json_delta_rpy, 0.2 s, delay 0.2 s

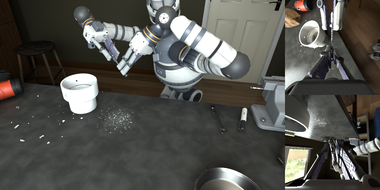R 434 131 170, -11 86 -50, -98 -16 -7, 20. L 419 205 140, 47 -40 -79, -88 -32 -36, 5. Camera 738 812 460, -46 -70 -54, -84 55 0

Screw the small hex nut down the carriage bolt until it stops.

{"right": {"position": {"x": -0.3, "y": 0.5, "z": 0.8}, "rotation": {"roll": 0.5, "pitch": -21.7, "yaw": 12.9}}, "left": {"grip": 0.00}}
